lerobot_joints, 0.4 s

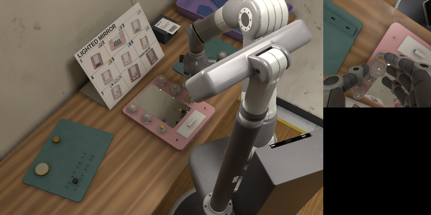R joints 14 20 18 122 -22 45 -154, 502 10 131, 0 0 -100, -89 46 0, 36, tips 0 -29 175, 30 23 177, 0 30 178, -30 23 177. Torso joints 734. Base. Camera -357 431 1270, 55 -18 -81, -31 -95 0
{"j1.pos": 14.3, "j2.pos": 20.4, "j3.pos": 17.7, "j4.pos": 122.0, "j5.pos": -21.8, "j6.pos": 45.3, "j7.pos": -154.1, "grip.pos": 23, "thumb_x.pos": 0.0, "thumb_y.pos": -28.9, "thumb_z.pos": 175.3, "index_x.pos": 30.3, "index_y.pos": 23.5, "index_z.pos": 177.2, "middle_x.pos": 0.0, "middle_y.pos": 30.0, "middle_z.pos": 178.3, "ring_x.pos": -30.3, "ring_y.pos": 22.7, "ring_z.pos": 177.4, "t1.pos": 734.3, "forward.pos": 0.0, "left.pos": 0.0, "turn_left.pos": 0.0}

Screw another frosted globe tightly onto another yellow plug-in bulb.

{"j1.pos": 15.5, "j2.pos": 19.8, "j3.pos": 20.3, "j4.pos": 123.4, "j5.pos": -21.9, "j6.pos": 44.8, "j7.pos": -161.5, "grip.pos": 14, "thumb_x.pos": 0.0, "thumb_y.pos": -24.6, "thumb_z.pos": 174.5, "index_x.pos": 30.3, "index_y.pos": 24.3, "index_z.pos": 177.3, "middle_x.pos": 0.0, "middle_y.pos": 23.0, "middle_z.pos": 176.9, "ring_x.pos": -30.3, "ring_y.pos": 23.5, "ring_z.pos": 177.5, "t1.pos": 734.3, "forward.pos": 0.0, "left.pos": 0.0, "turn_left.pos": 0.0}
